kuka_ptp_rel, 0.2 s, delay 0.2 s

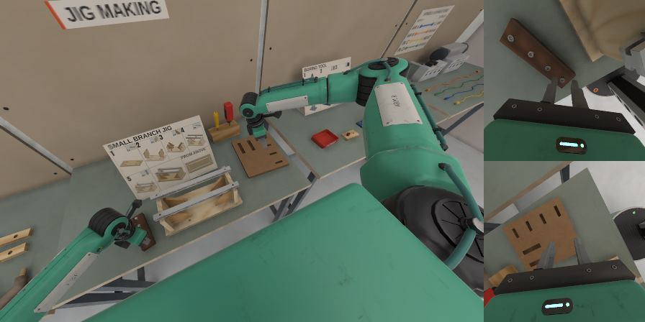R joints 94 49 -114 98 82 -87 -19, 568 -357 217, -11 -32 -94, -94 35 0, 38. L joints 21 47 -50 115 -134 90 7, 431 249 62, 0 -1 -100, -71 -71 0, 28. Torso joints 761. Base. Camera 123 -33 765, 55 -27 -79, -43 -90 0

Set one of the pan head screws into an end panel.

L: PTP_REL {A1 -0.03, A2 -0.15, A3 -0.12, A4 -0.39, A5 -0.15, A6 -0.25, A7 -0.14}
L: GRIP(0.0)
